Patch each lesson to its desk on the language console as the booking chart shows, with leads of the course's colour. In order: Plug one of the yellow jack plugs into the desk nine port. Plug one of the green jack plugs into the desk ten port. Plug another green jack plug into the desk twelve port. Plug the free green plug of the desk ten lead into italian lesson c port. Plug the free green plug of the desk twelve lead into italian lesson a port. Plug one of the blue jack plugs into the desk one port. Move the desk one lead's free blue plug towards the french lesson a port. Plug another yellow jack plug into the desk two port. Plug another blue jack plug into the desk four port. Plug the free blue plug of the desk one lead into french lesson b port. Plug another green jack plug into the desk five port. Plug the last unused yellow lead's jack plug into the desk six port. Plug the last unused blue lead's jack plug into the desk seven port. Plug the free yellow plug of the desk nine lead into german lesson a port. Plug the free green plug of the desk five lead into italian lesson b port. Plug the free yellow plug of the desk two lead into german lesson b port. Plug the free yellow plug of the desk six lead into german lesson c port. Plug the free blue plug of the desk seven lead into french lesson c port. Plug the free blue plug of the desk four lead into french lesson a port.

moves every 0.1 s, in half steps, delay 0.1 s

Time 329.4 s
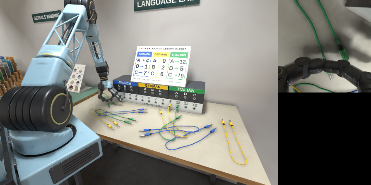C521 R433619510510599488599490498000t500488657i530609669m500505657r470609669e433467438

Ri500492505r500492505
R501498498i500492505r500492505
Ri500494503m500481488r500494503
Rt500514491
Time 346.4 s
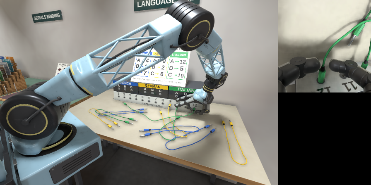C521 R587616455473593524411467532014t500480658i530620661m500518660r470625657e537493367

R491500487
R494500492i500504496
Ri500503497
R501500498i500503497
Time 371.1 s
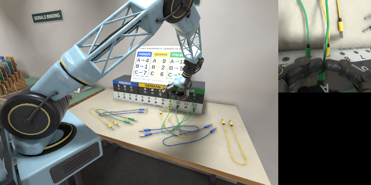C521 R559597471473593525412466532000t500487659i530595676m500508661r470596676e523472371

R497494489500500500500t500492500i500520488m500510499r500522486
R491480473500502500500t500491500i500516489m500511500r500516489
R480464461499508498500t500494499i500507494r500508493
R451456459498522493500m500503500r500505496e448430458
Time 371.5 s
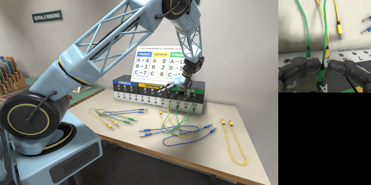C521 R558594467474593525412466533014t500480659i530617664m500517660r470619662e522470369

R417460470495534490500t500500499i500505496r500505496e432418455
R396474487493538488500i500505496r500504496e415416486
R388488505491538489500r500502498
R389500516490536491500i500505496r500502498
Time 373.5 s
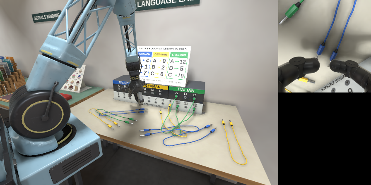C521 R496606472510599508466496594016t500479658i530622659m500519660r470622659e479447395

R498538499500502500500
R498554499
R497560497
R497556495
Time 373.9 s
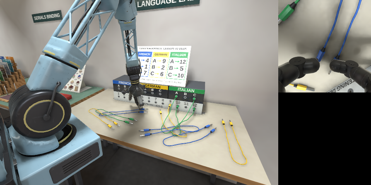C521 R496614472510599508467496594016t500479658i530622659m500519660r470622659e480450400

R499548498
R500534500
R501524498
R500514500
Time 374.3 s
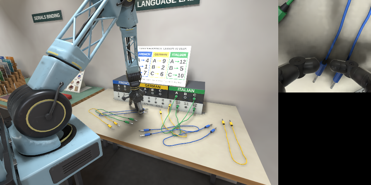C521 R496624472510599508467496594016t500479658i530622659m500519660r470622659e481455407

R500510500
hold
hold
R500504500t500501500i500502498m500499500r500503497
R500506500t500504500m500495500
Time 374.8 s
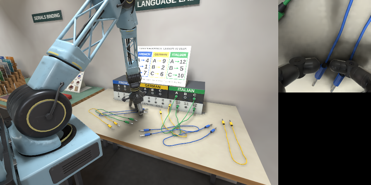C521 R496625472510599508467496594016t500479657i530622659m500519660r470622659e481457409

Rt500504501
Rr500503497
R498504499t500503501m500496500
R498502499t500498501m500500501
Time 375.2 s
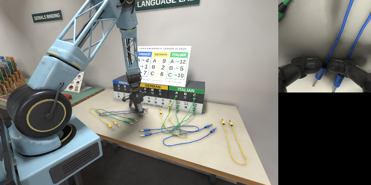C521 R496626472510599508467496594009t500483657i530621660m500515660r470621660e481457409

Rt500503498i500501499m500492496r500502498
R500498500t500509495i500498502m500484490r500499501
R500492500t500513493i500494505m500478486r500495504
R498484499t500511495i500492506m500484491r500492506
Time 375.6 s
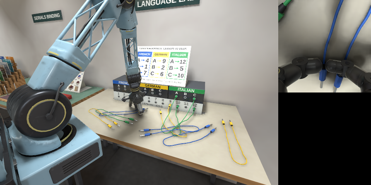C521 R496626472510599508467496594001t500485656i530620661m500509657r470620661e481457409

R492466500500498500500t500507497i500490507m500489494r500491507
R479450502501494502500t500504499i500491506m500493497r500492506
R453440511504480507500t500506498i500492505m500491496r500492505
R429444521505468512500i500492505r500497502
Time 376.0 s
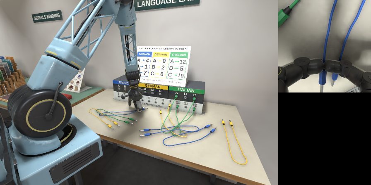C521 R494619472510599509465495594000t500487656i530610668m500509658r470611668e480452404

R413460533506462516500t500507497i500493504m500488494
R405478541507460519500t500509495i500495503m500485491r500498501
R403492547505460520500t500511494i500496502m500483489r500498501
R401498548505460520500t500512493i500497501m500481487e559546513
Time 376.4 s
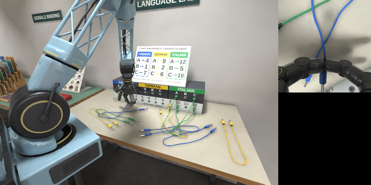C521 R476610479497599514443487581000t500487657i530602673m500508659r470607671e484451397

R403504553503460520500t500514492m500479486r500497501e562560524
R407508556503460520500i500497501r500497502e562572537
R413514564502460521500i500496502r500496502
R421518571500462521500i500496502m500478485r500496502
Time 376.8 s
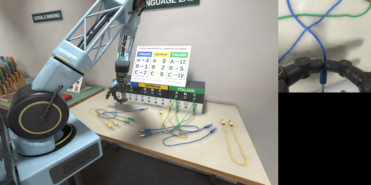C521 R455610489480597512424477561000t500488657i530599675m500509660r470603673e495462402

R445522574499466518500r500498501
R469522570498472514500m500477485r500498501
R492518556500484508500r500498501
R503514540501494504500
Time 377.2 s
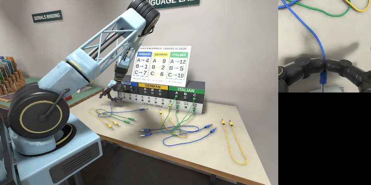C521 R443614504466594504414468540000t500488657i530595676m500509660r470600674e505482415

R505508520t500513492i500499500m500479486
Rt500510494i500497501m500484490r500497501
Rt500507496i500497501m500489493r500497501
Ri500499500
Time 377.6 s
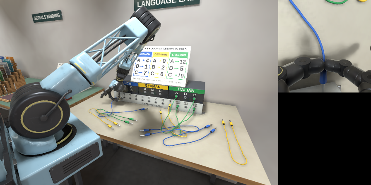C521 R443616510464593503414466538000t500488658i530594677m500508660r470598675e506488419

R502500501i500501500r500498501
R505500506500502500500
R505502512
R507508521500502500500
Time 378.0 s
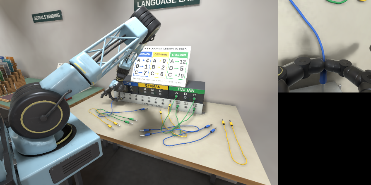C521 R444616510464593504414466538000t500487658i530594677m500508660r470595677e506488418

R506510523502502499500
R506500516512500493500
R503488503524500490500
R503484497529500487500t500508496i500501499m500488493r500500499
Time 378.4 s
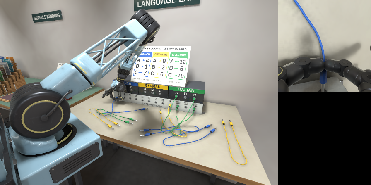C521 R445617514466594507414466538000t500487658i530594677m500508660r470594677e505488420

R505490497528500489500t500510494m500485491
R501494502519500493500t500511493m500483489
R503496505t500513491m500481487
R502496507t500515491m500479486r500501500
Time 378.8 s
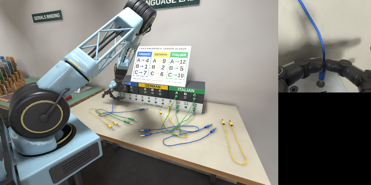C521 R446616514473593523412466532000t500487659i530595676m500509660r470594676e501478416

Rt500516490m500477484
hold
Rt500516489m500476483
R502498507
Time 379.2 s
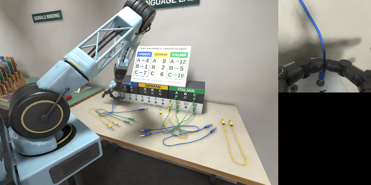C521 R446615515473593524411466532000t500487659i530595676m500509661r470595676e500478416

R508498517
R513496527
R516496532
R515494534
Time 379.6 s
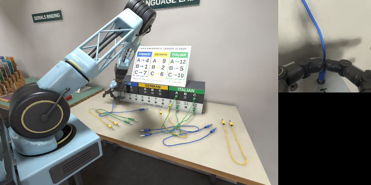C521 R447616517473593523412466532000t500487659i530595676m500509661r470595676e501479417

R513494527
hold
R508494515
hold
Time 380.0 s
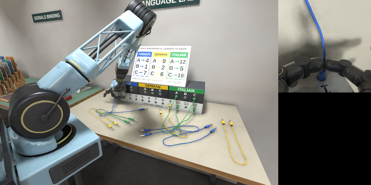C521 R448616519473593523411466532000t500487659i530595676m500509661r470595676e501481418

R506494514
R503494505
R501494498
R499494496
hold
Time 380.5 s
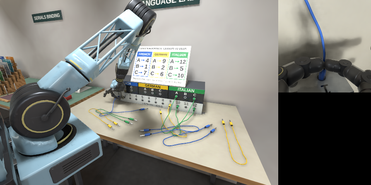C521 R448616519473593524412466532000t500487659i530595676m500509661r470595676e501480417

hold
R501496498t500514490i500503499m500479485r500503499
Rt500506495i500514493m500490492r500514493
R499494496t500496498i500517491m500505498r500523486
R499492489t500492499i500521487m500510499r500522486
R501478475t500492499i500516489m500512500r500516489e502478478
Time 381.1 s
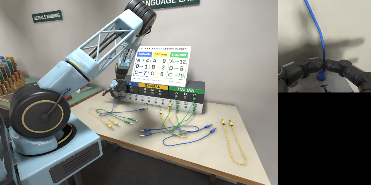C521 R448615519473593524412466532000t500485659i530608669m500509659r470611668e501480417

R505464460501504498500i500512490m500508501r500510492e498460462
R521452442497508495500t500497500i500507494
R539446430496514491500i500505496
R557448431495518490500r500502498
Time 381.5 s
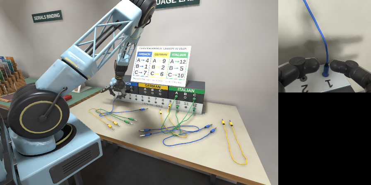C521 R451607509477594525412469536017t500479658i530621661m500519660r470623658e500471410

R571456435493518488500
R585466443491520487500t500501500
R588472446489520488500r500502498
R592478449489522488500r500503497
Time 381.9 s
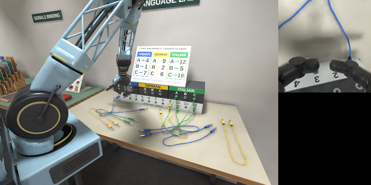C521 R466598496489597523416478550017t500479658i530623659m500519660r470622659e494456396

R595486452489522488500
R594494456489522487500
R595506461489522487500e494492492
R579524471489518488500e504506509
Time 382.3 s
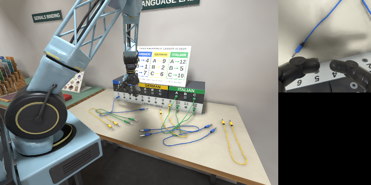C521 R487596485500599517424489564016t500479658i530623659m500519660r470622659e490450389

R562540480490514491500
R538544492495510494500
R519536499499504498500
R508520500
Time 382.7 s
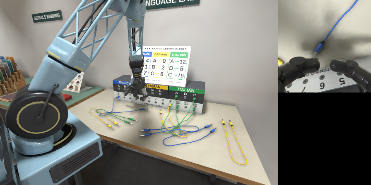C521 R498604482506599512430496571016t500480658i530623659m500519660r470622659e492452391

R502508501
hold
hold
R498518499500502500500
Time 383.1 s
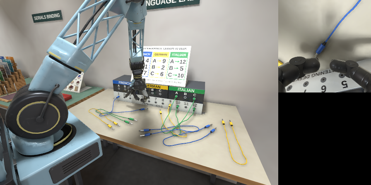C521 R499606482506599512430496571016t500480658i530623659m500519660r470622659e493454393

R496538499500506500500
R496554499498512499500
R497560497498516499500
R496556499500514500500
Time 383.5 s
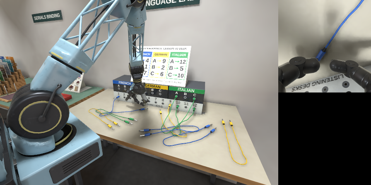C521 R498614481507599510434497575016t500480658i530623659m500519660r470622659e493457398

R497548497
R499534498
R498524499
R500516500
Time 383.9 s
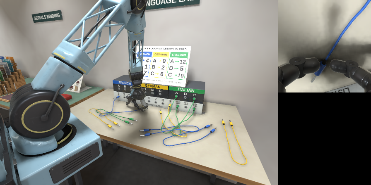C521 R498624481507599510438497578016t500480658i530623659m500519660r470622659e492461405

R500510500
hold
R500502500
hold
hold
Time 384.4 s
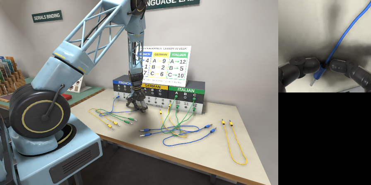C521 R498626481507599510438497578016t500480657i530623659m500519660r470622659e492462407

Rm500498500r500503497
R502500501t500504500m500495500
hold
Ri500502498m500495500r500503497
Rt500503500m500495500
Rt500501499i500501499m500496498r500503497
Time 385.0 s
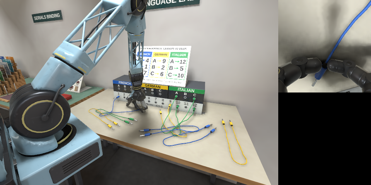C521 R498626481507599510438497578008t500483657i530623659m500514660r470621660e492463407

R500498500t500506496i500499501m500489493r500500499
R500494500t500510493i500495504m500482488r500496503
R500488500t500508495i500491507m500488492r500493505
R500482500t500506498i500491507m500492497r500493505
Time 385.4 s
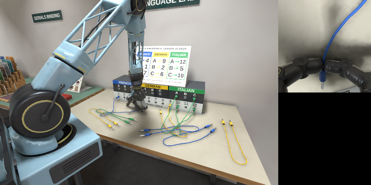C521 R498625481507599510438497578000t500485656i530619662m500508657r470615665e492462407

R490466499500496500500t500505499i500492506m500494498r500496503
R473450499500492500500i500492505r500499501
R444442507502480501500t500504499i500494504m500495499r500502499
R415446519503468503500t500502499i500498501m500497499r500504497e488476476
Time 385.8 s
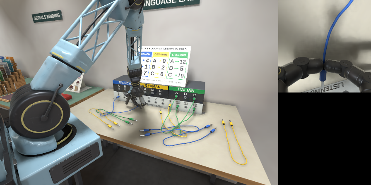C521 R494616481507599511434496575000t500486657i530609670m500509658r470608671e490458403

R400460529503464505500m500497499r500506495
R394474534503464505500t500503499i500503498r500508494
R389486537503466505500i500504497r500509493
R387492538501468504500i500505496r500509493
